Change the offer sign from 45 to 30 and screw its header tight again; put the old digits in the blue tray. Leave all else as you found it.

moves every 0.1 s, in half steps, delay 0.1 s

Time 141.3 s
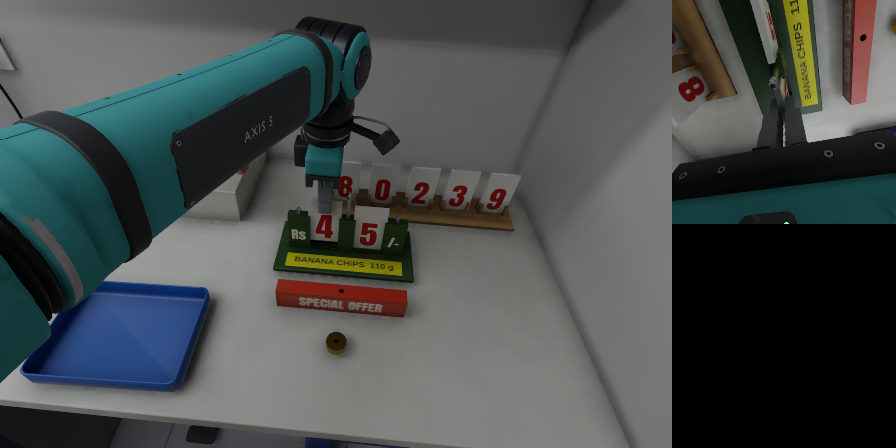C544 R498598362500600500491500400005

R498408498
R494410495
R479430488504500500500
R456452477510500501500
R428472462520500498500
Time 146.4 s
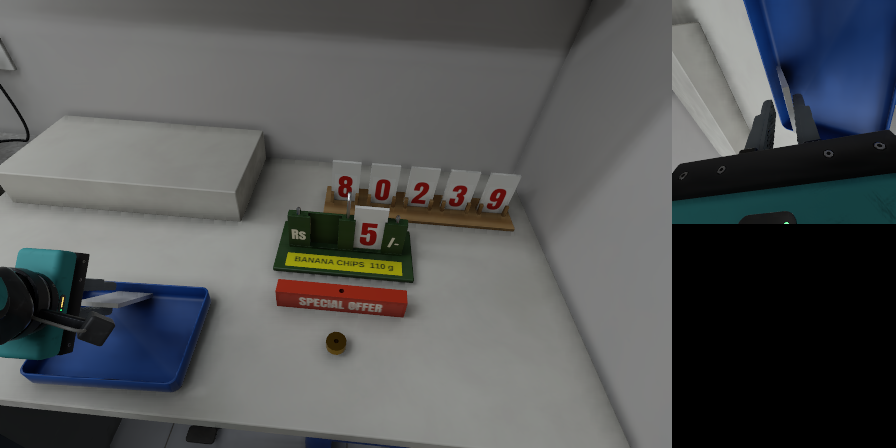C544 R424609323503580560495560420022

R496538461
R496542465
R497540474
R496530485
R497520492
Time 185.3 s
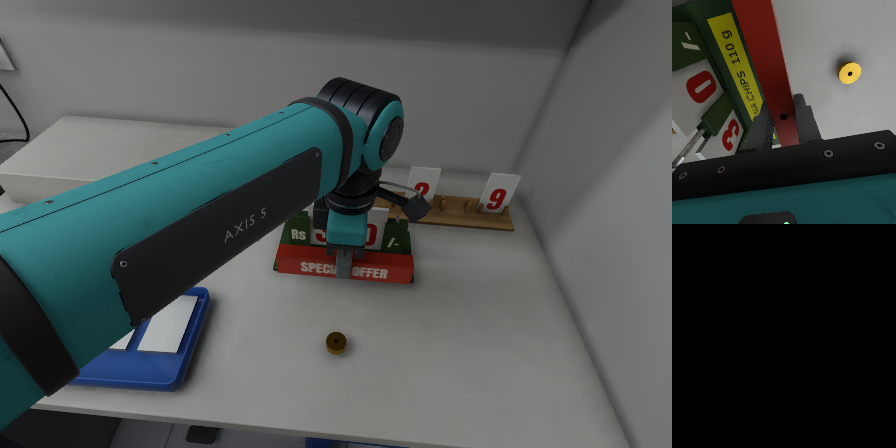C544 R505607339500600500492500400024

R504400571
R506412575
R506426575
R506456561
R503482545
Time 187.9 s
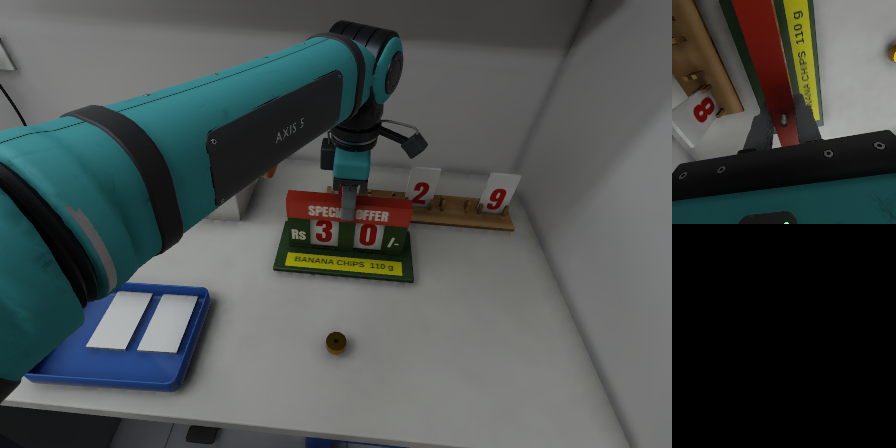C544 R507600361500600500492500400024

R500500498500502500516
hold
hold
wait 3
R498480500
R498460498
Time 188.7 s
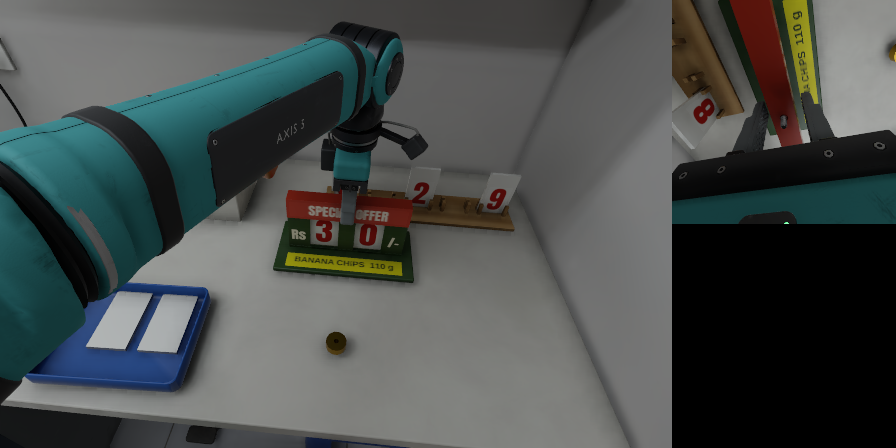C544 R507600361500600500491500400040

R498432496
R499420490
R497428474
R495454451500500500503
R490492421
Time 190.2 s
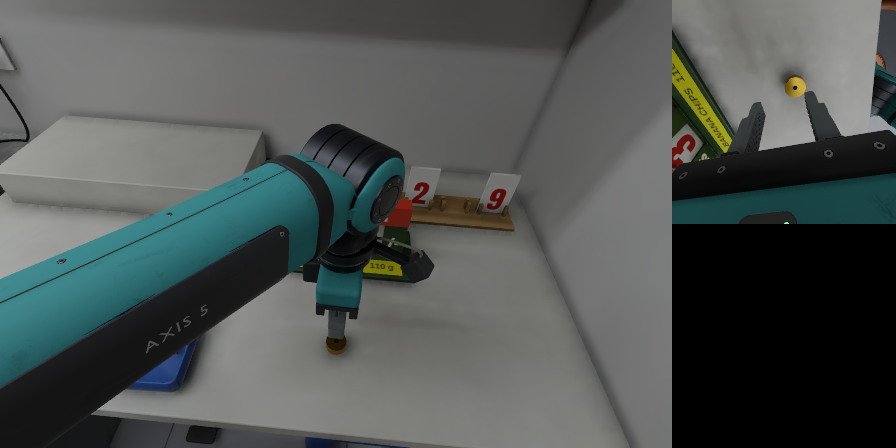C544 R503612318500600500488500401048

hold
R500500496
hold
hold
R500518500
R500536500
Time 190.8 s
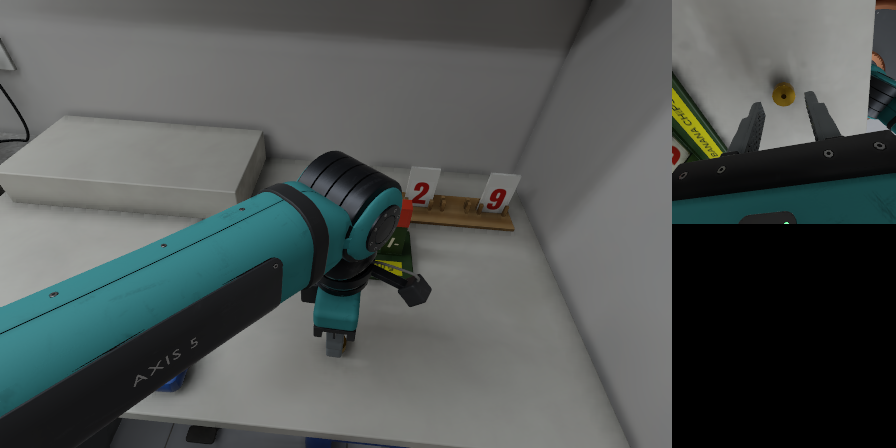C544 R503615315500600500488500401048

R500546498
R500538498
R498524498
hold
hold
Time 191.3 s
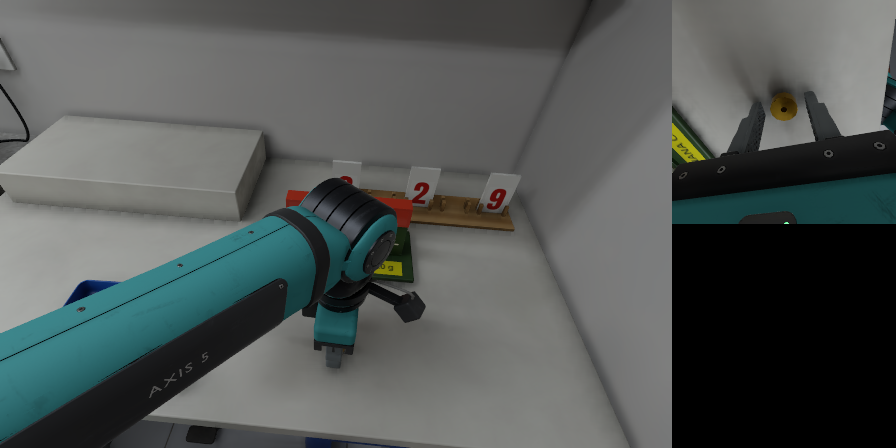C544 R503624315500600500487500401048

R500498498500500500471
hold
hold
hold
hold
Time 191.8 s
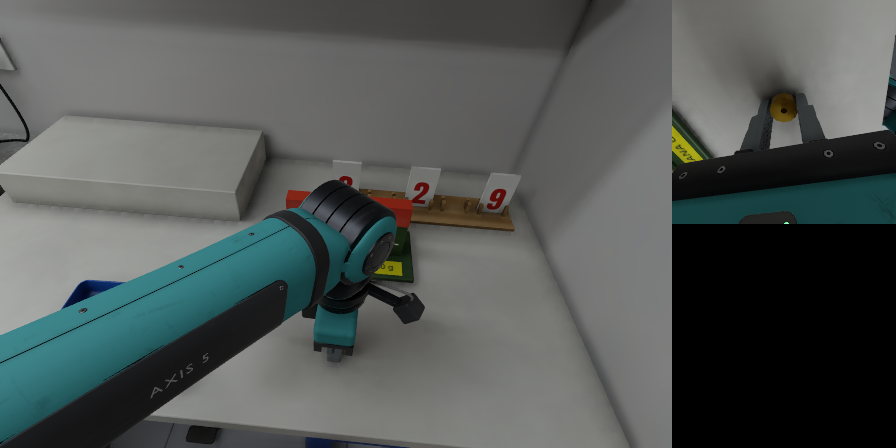C544 R503624315500600500487500401028

hold
R500482500
R500466504500498500500
R502446522500490500500
R503438543500482500500
R506432561500470500500
R507432567500462500500
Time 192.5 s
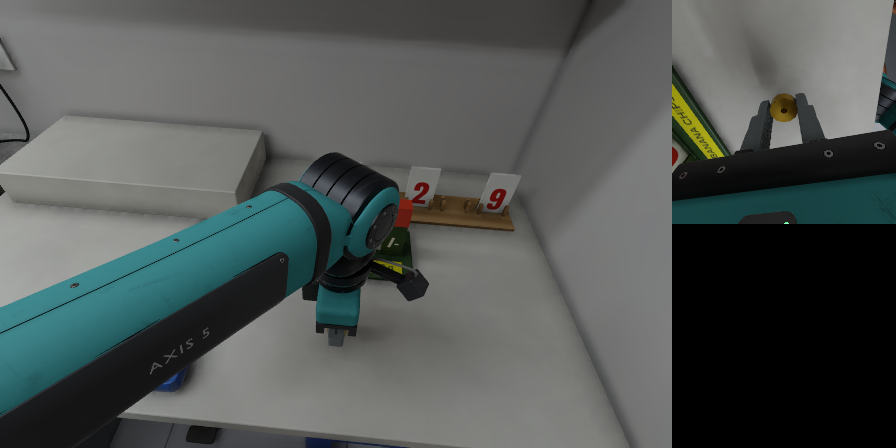C544 R503616319500600500493500400028

R507432569500456500500
R506434571500454500500
R506436573502454500500
R506438573502454500500
R506442573502456500500
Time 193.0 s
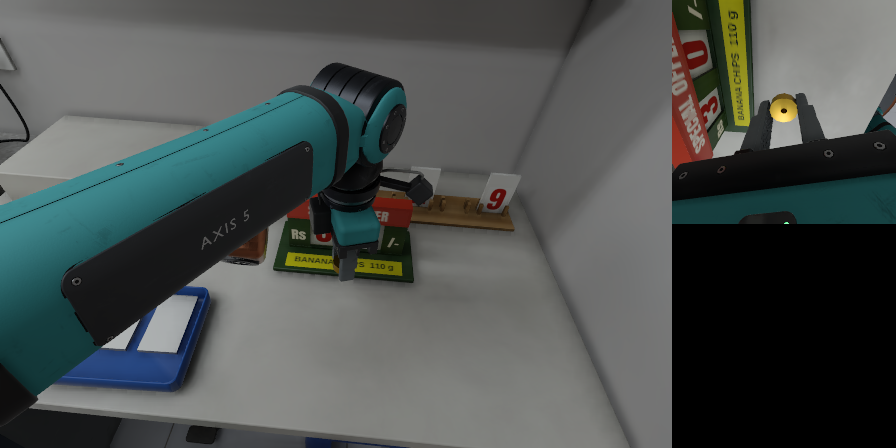C544 R505601335500600500527500404028

R506444577500456500500
R507450581500458500500
R507456581500460500500
R507470569500472500500
R504484553502484500500
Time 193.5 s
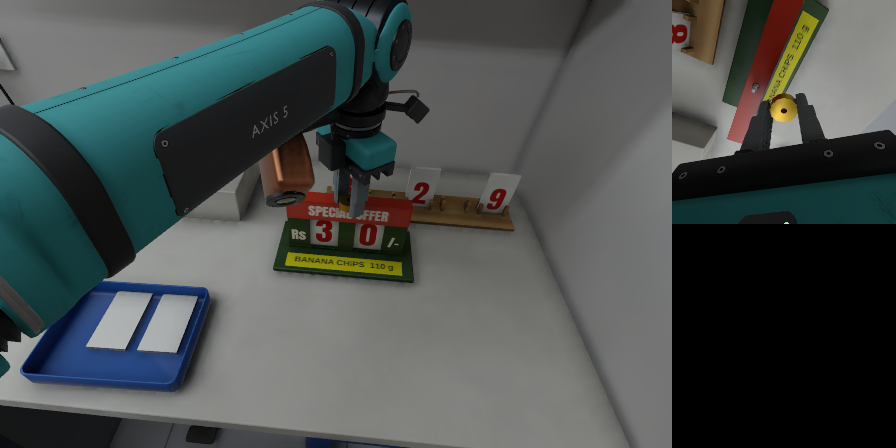C544 R507588354500600500558500419028

R501494530
hold
hold
hold
hold
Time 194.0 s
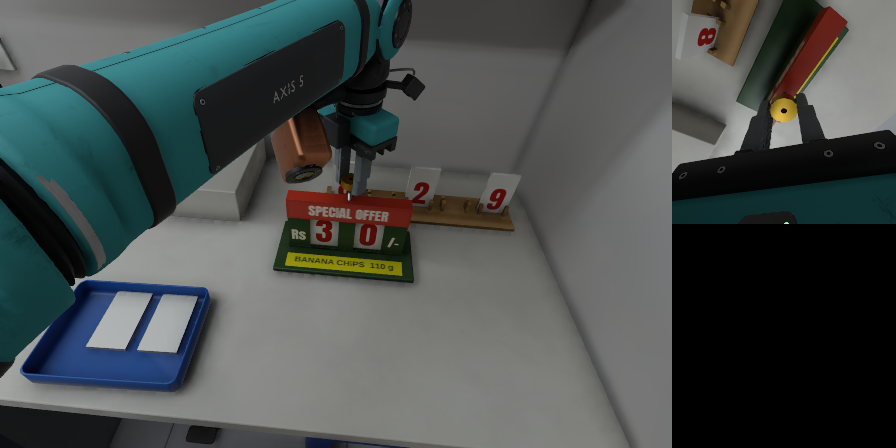C544 R507587361500600500564500423028

R500500498
R500502498
R498506498
R498510498
R498510498
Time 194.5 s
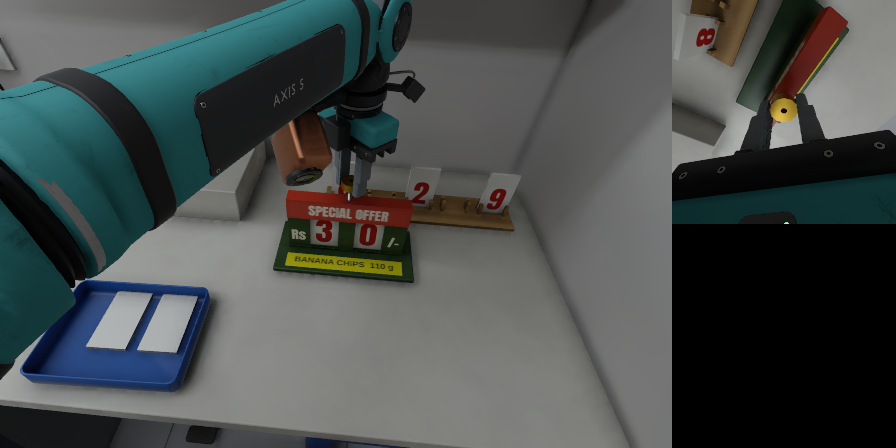C544 R507588361500600500564500423028

R498510498
R498512498
R498514498
R498510498
R498506498500506500500
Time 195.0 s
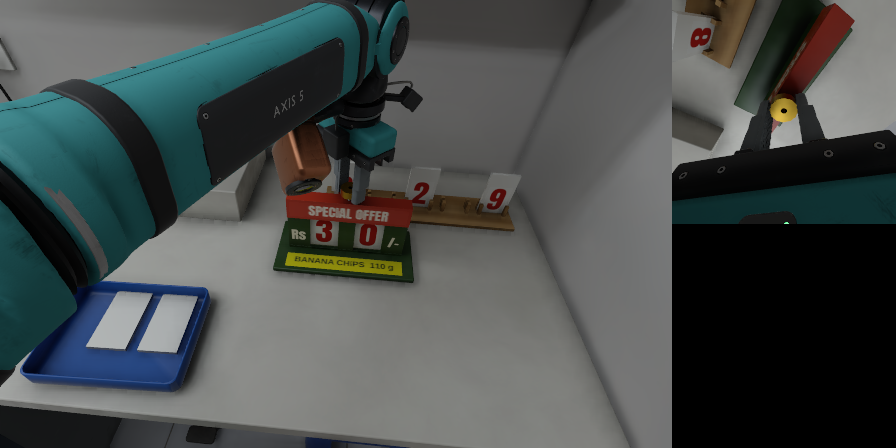C544 R507591361500600500564500423028

R500502498500544500500
R500502498500588500500
R500502498500618500500
R500502498500624500500
R500502498500626500500
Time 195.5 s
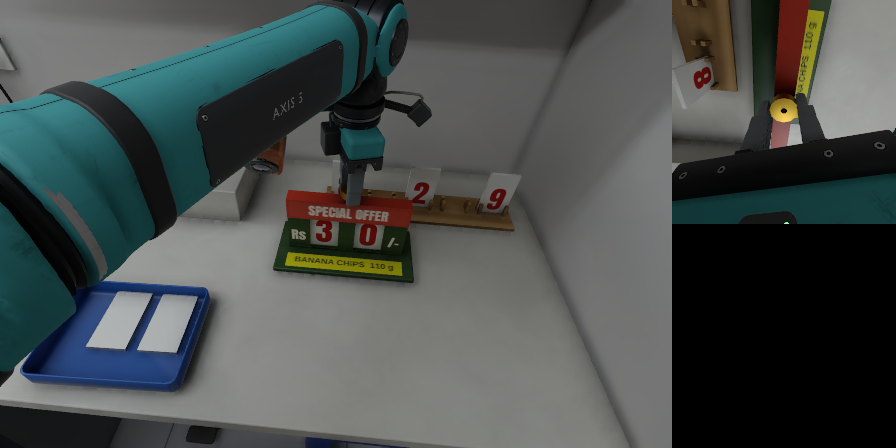C544 R507591361500600500514500401028

R500502498500626500500
R500502498500626500500
R500502498500626500500
R498502498500626500500
R498502498500626500500
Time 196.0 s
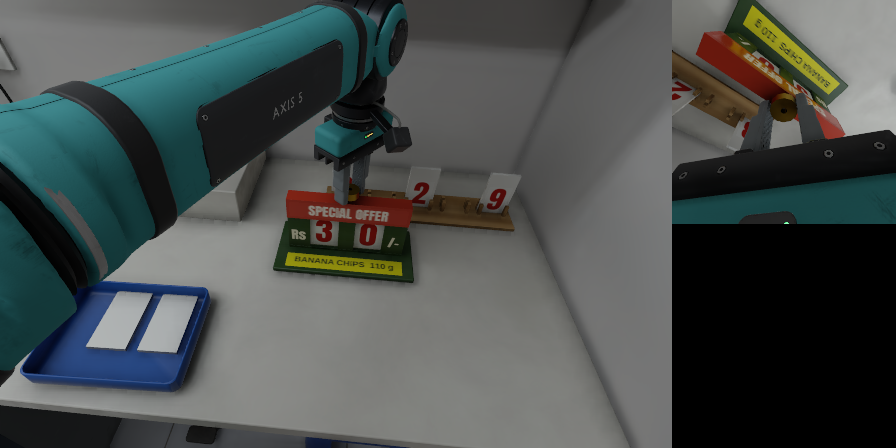C544 R507592361500600500424500435028

R498502498500624500500
R498502498500624500500
R498502498500626500500
R498502498500626500500
R498502498500626500500
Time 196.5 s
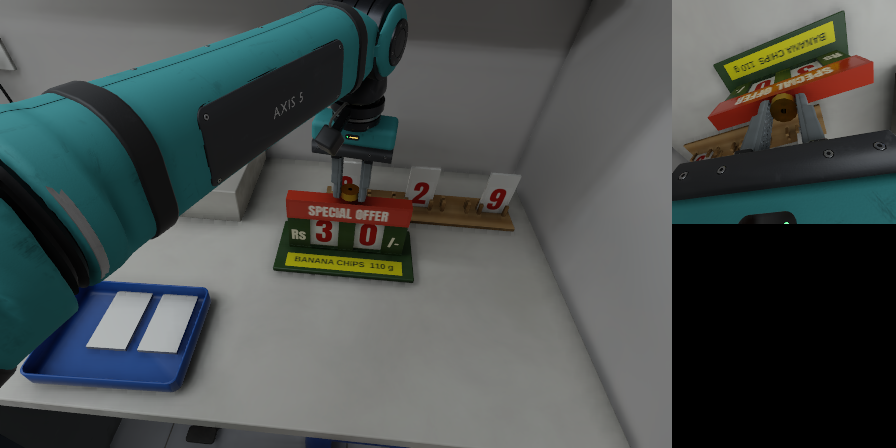C544 R508592361500600500402500520028

R498502498500626500500
R498502498500626500500
R498502498500626500500
R498502498500626500500
R498502498500626500500
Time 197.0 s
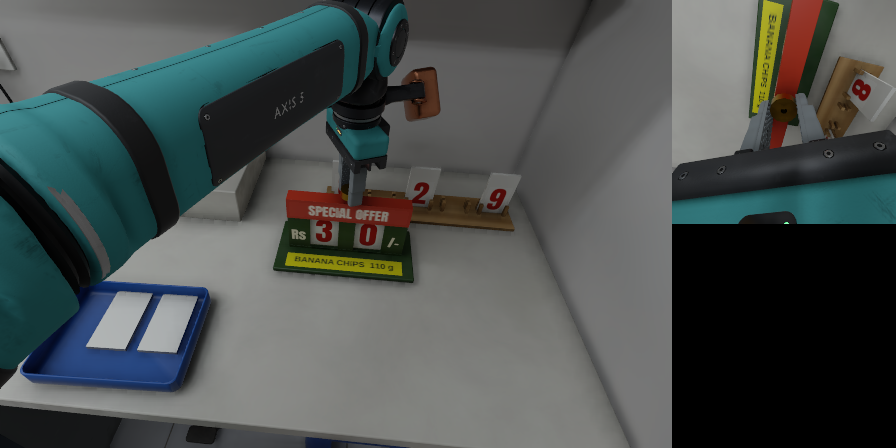C544 R508592361500600500475500597028

R498502498500626500500
R498502498500626500500
R498500498500626500500
R498500498500626500500
R498500498500626500500
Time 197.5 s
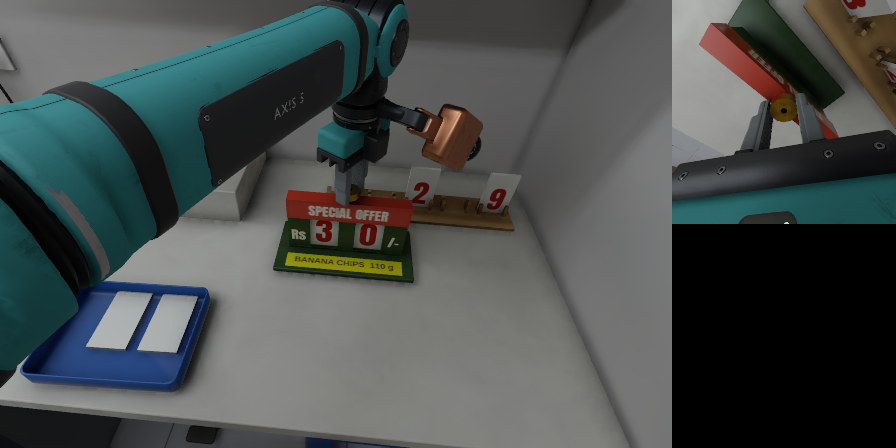C544 R508592361500600500569500572028

R498500498500624500500
R498500498500624500500
R498500498500618500500
R498500498500582500500
hold
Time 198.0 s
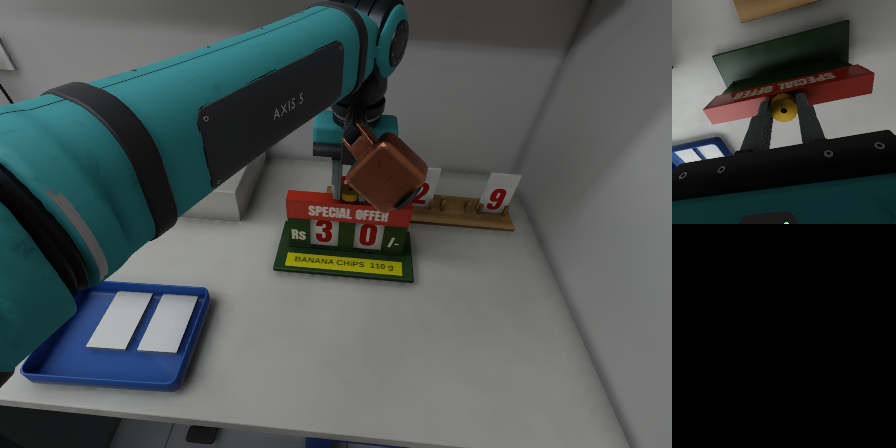C544 R507592361500600500599500484028

R498500498500510500500
hold
hold
R498500498500500500510
hold
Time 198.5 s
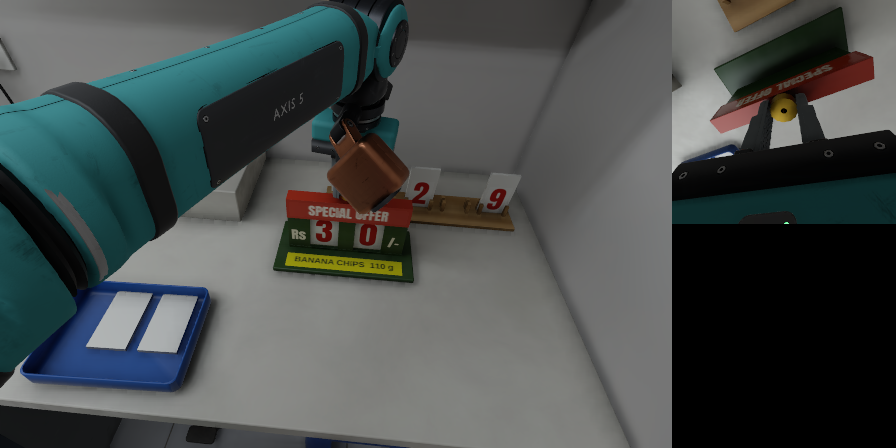C544 R507592361500600500597500475030

hold
hold
R500498500500492500500
R500498500500454500500
R500498498500410500500
R498498498500382500500
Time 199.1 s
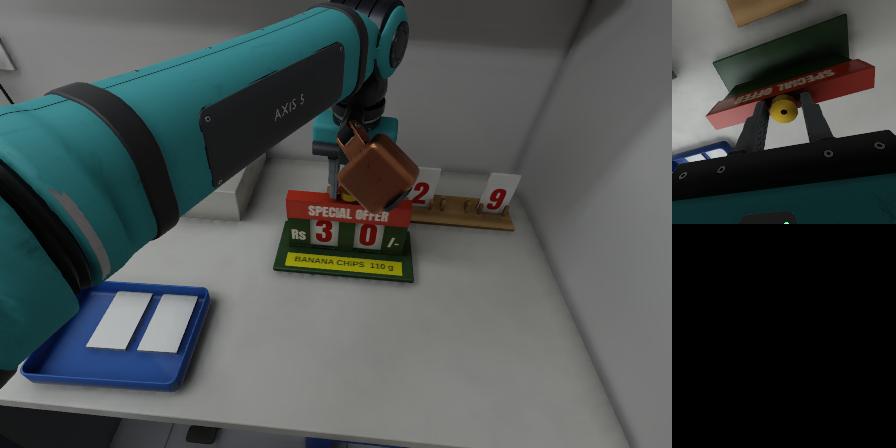C544 R507592361500600500599500484038

R498498498500374500500
R498498498500372498500
R498496498500372498500
R498496498502372500500
R498498498502374500500
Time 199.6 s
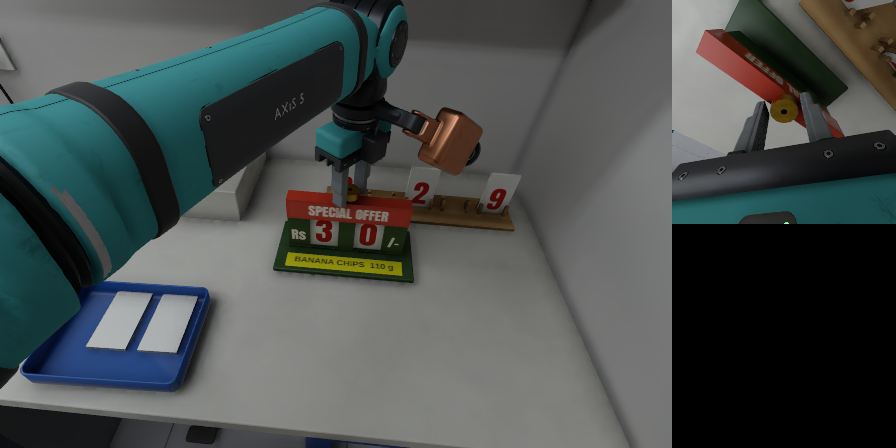C544 R507592361500600499559501581038

R500498498502374500500
R498498498500374498500
R500496498500372498500
R498498498502372500500
R500498498502372500500
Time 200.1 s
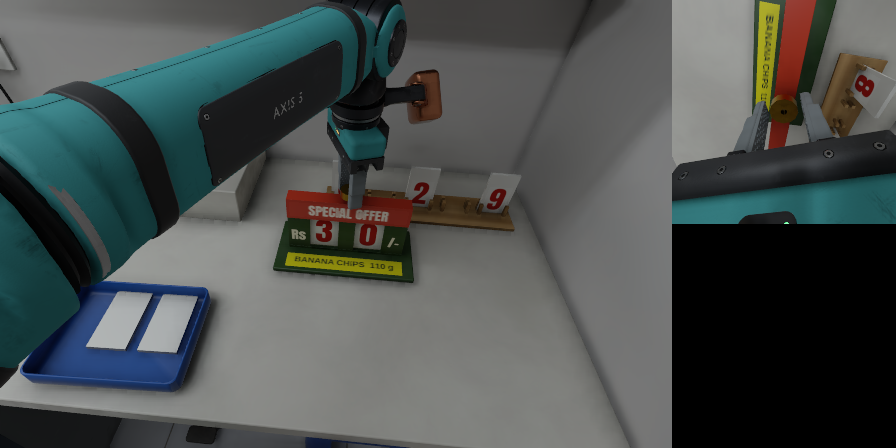C544 R508592361501600499461501592038

R498498498502374500500
R498498500500374500500
R498496498500372502500
R500498498500372502500
R500498498500372502500
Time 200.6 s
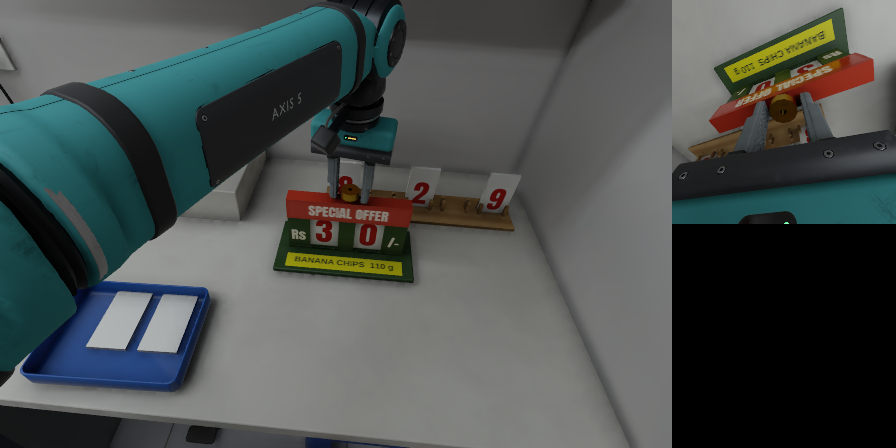C544 R507592361500600500401500514038

R498498498500374500500
R498496500500374500500
R498496498500374500500
R500498498500372502500
R500498498500372502500
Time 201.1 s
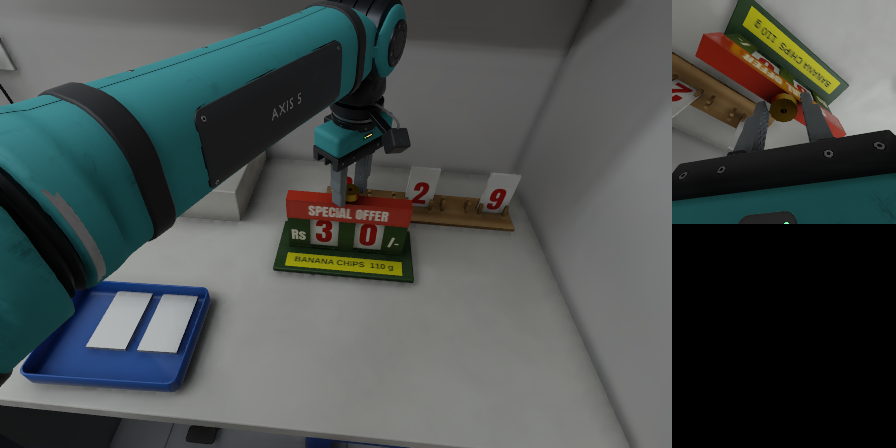C544 R507592361501600500437501422038

R500498500500372500500
R498498500500374500500
R498498498498374500500
R498498498498374500500
R500498498500380498500
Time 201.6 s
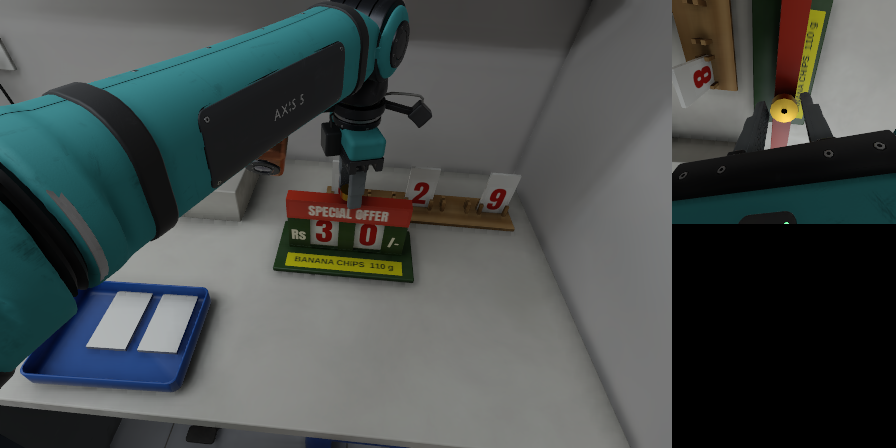C544 R507592361499600500535500406038

R498496498500418500500
hold
R498498498498492500500
R500498498500500498481
hold
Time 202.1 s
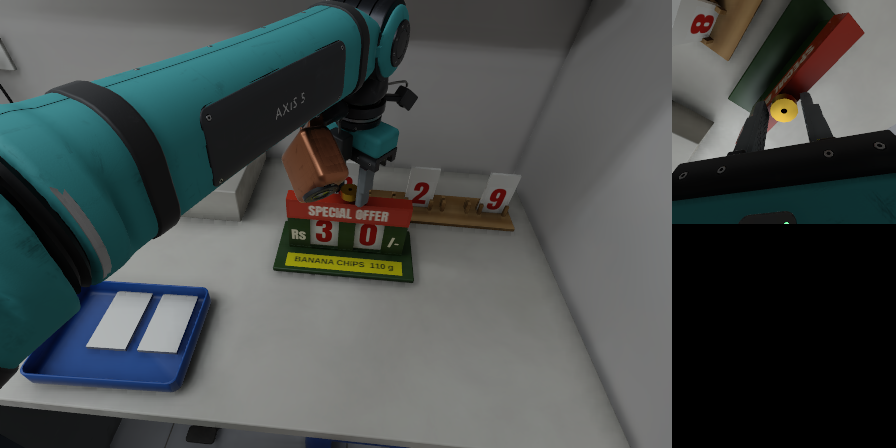C544 R507592361499600500574500432038

hold
R498498498
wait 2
R498498498500546500500
R498498498500592500500
R498498498500624500500
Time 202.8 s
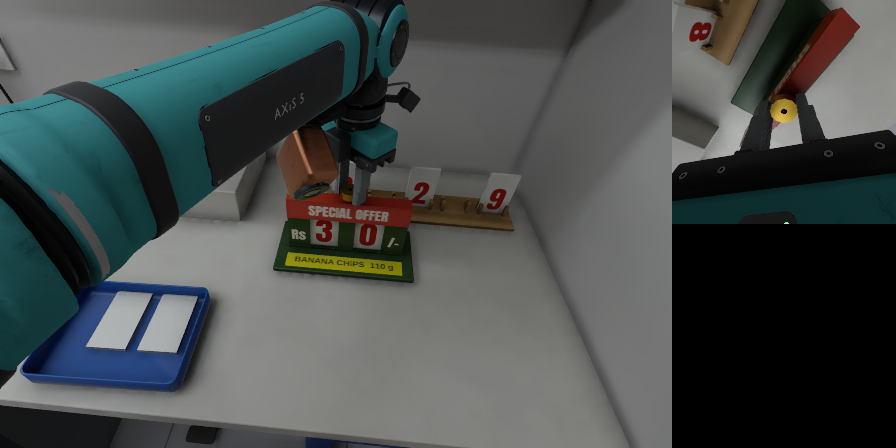C544 R508592361500600500562500421028

R498498498500628500500
R498498498500628500500
R498498498500628500500
R498498498500628500500
R498498498500628500500
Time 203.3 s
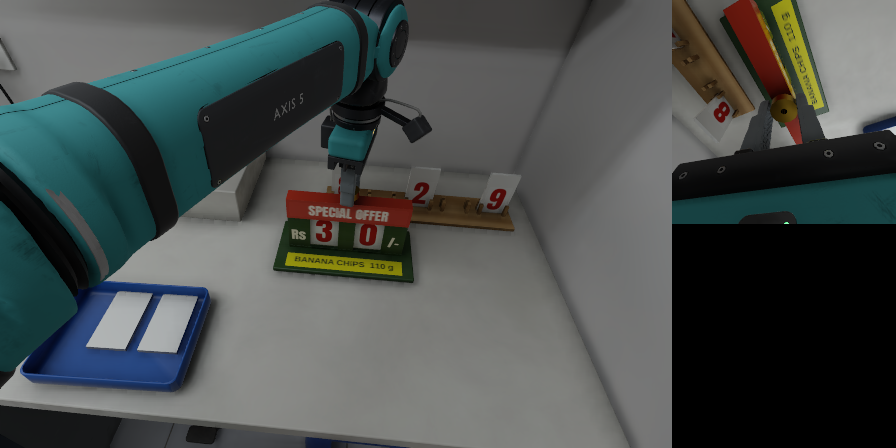C544 R508592361500600500464500407028

R498498498500628500500
R498498500500626500500
R498498500500626500500
R498498500500628500500
R498498500500628500500
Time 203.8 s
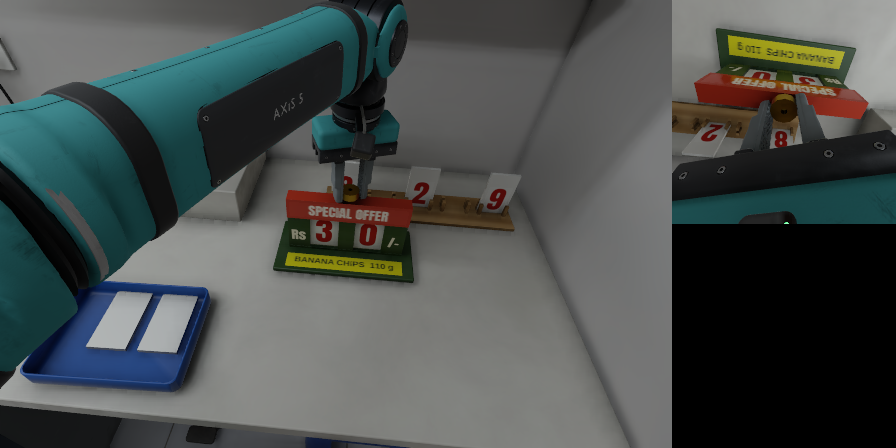C544 R507592361500600500401500483028

R498498500500628500500
R500498498500628500500
R500498498500628500500
R500498498500628500500
R500498498500628498500
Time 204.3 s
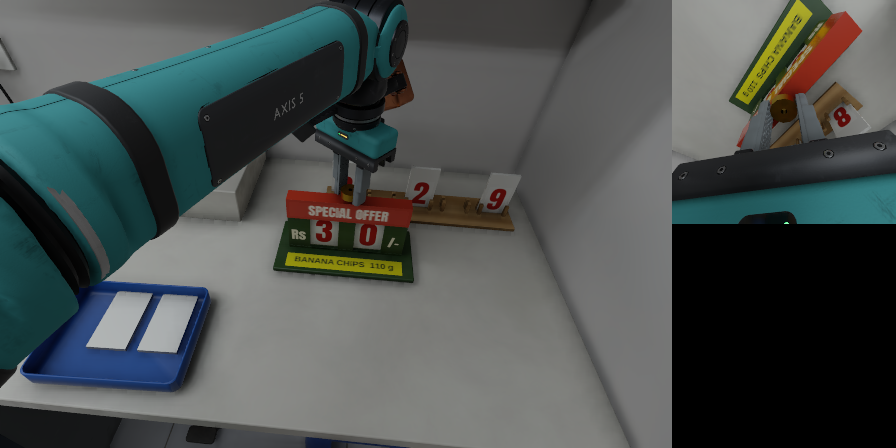C544 R507592361500600500436500577028

R500498498500628498500
R500498498500628498500
R500498498500628500500
R500498498500628500500
R500498498500628500500
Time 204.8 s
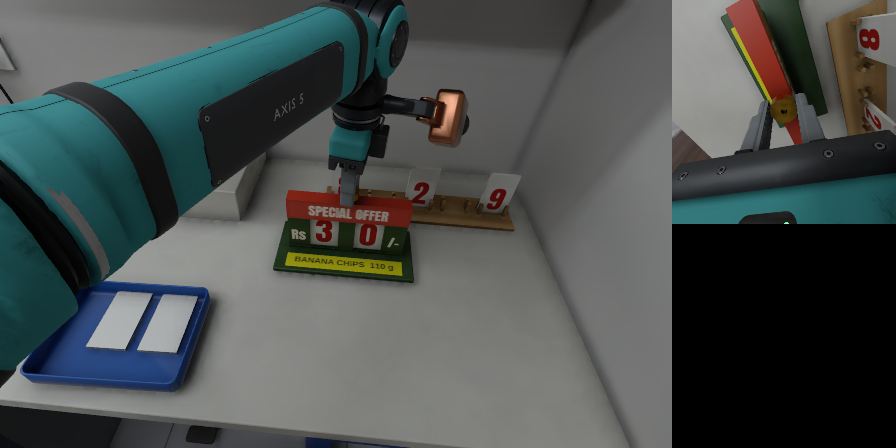C544 R507592361500600500534500594028

R500498498498628500500
R500498498498626500500
R498498498498626500500
R498498498500628500500
R498498498500620500510
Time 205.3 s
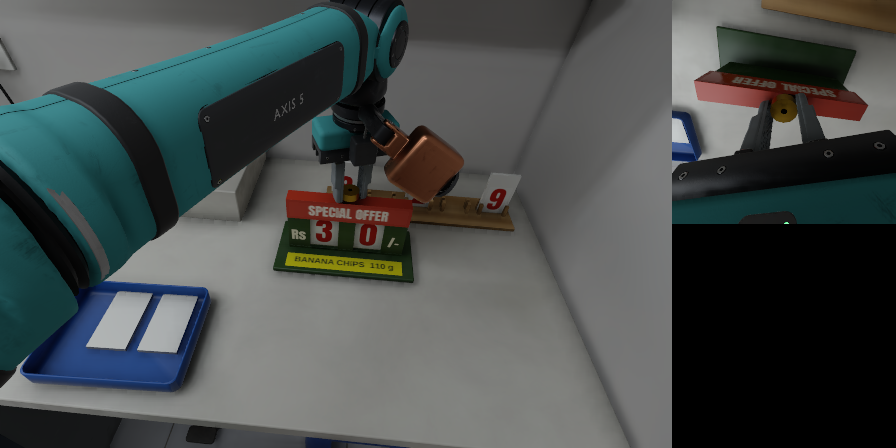C544 R507592361500600500598500519028

R498498498500582500500
hold
hold
R500498498500492502500
R500498498500454500500
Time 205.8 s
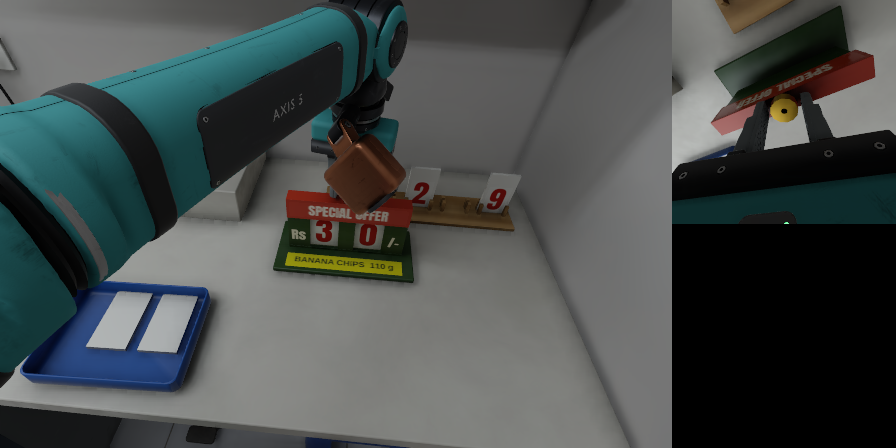C544 R507592361500600500596500473038

R500498498500410500500
R498498498500380500500
R498498498500372500500
R498498498500372498500
R498496498500372498500
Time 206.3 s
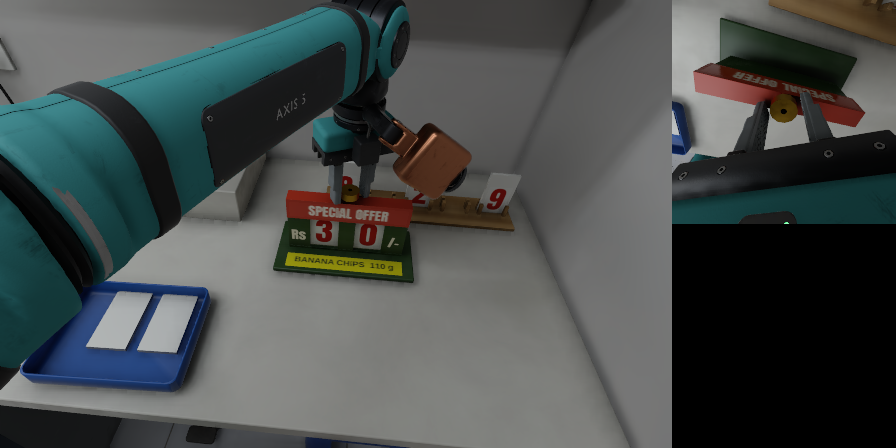C544 R508592361499600500588501548038

R498496498500372498500
R498498498502372500500
R498498498502372500500
R500498498502372500500
R500498500500372500500
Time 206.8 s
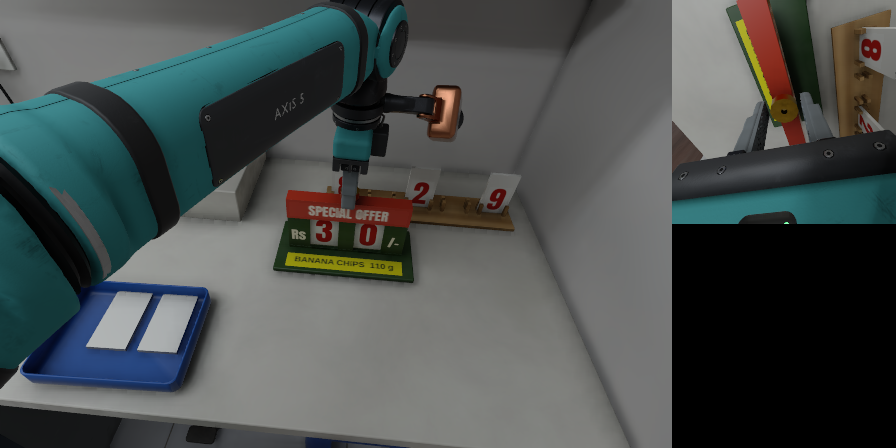C544 R507592361500600499503501600038

R500498500500374500500
R498498498502374500500
R498496498502372500500
R498496496502372500500
R498498498500372500500
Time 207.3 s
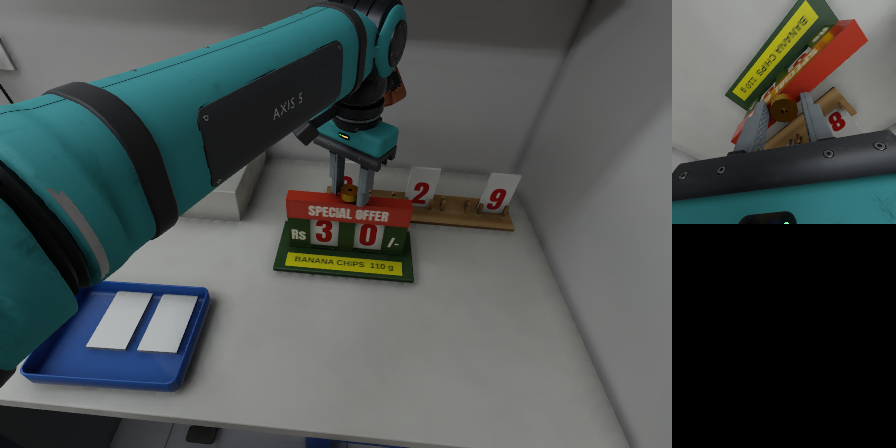C544 R507592361500600500422501562038

R498498498500372500500
R500498500500372502500
R500498498500374502500
R500498498500374502500
R498498498500372500500
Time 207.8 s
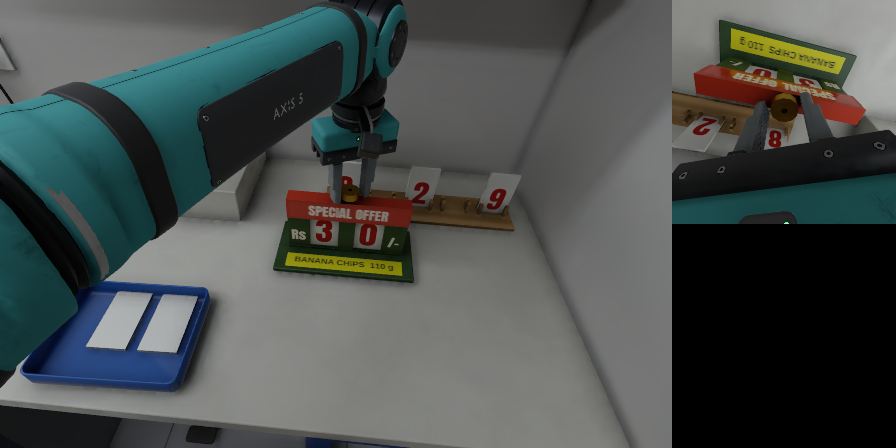C544 R508592361500600500411500455038

R498498498500372500500
R498498498500372500500
R498498498498372500500
R498498500498372500500
R500498500498372500500
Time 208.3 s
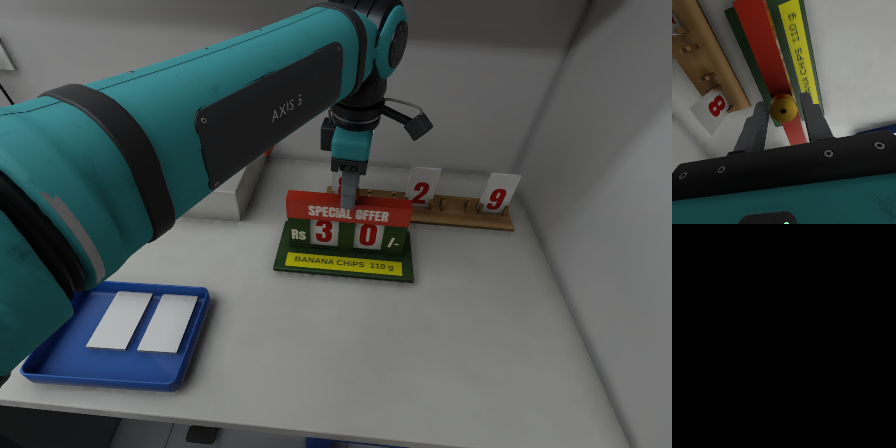C544 R507592361500600501494501400038

R500498498500372500500
R498498498500380500500
R498498498500420500500
R498498498498462500500
hold
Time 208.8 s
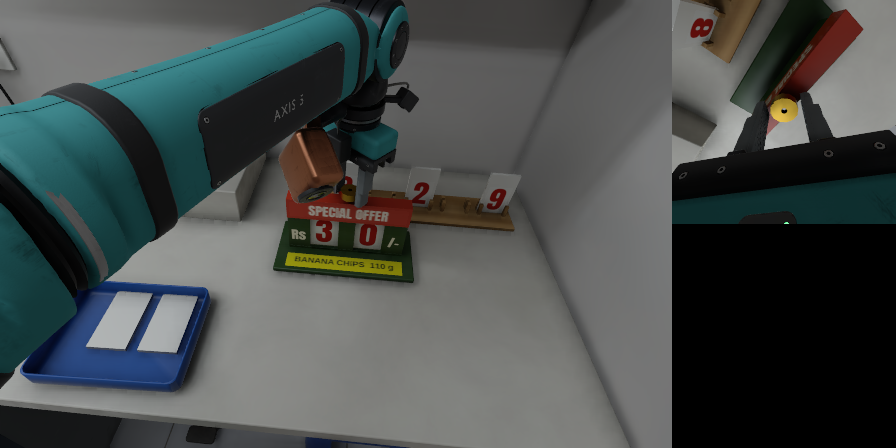C544 R507592361499600501573501431038

R498498498500500500481
hold
hold
hold
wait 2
R500498498500546500500
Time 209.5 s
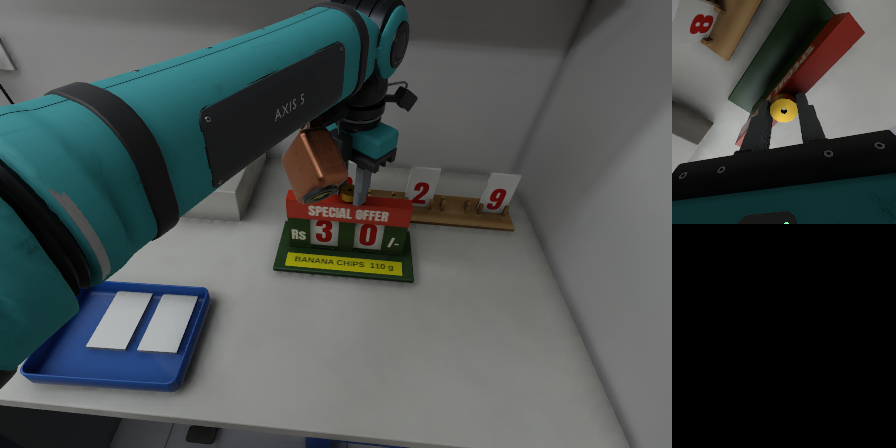C544 R507592361499600500573500432029

R500498498500592500500
R500498498500624500500
R498498498500628500500
R498498498500628500500
R498498498500628500500
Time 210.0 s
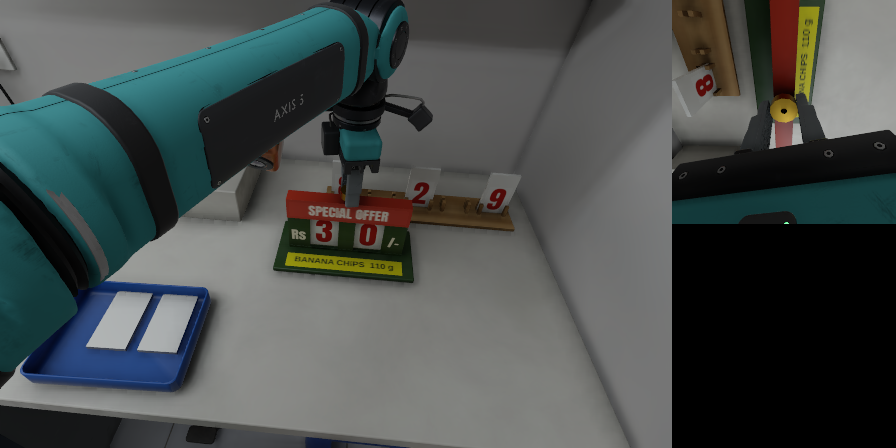C544 R507592361500600500515500401029

R500498498500628500500
R500498498500628500500
R500498498500628500500
R500498498500628500500
R498498498500628500500
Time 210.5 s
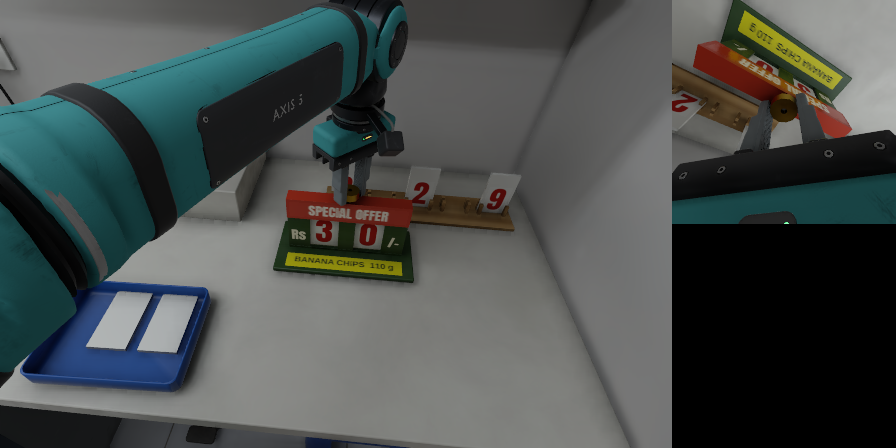C544 R507592361500600500416500445029

R498498498500628500500
R498498498500628500500
R498498498500628500500
R498498498500628500500
R498498498500626500500
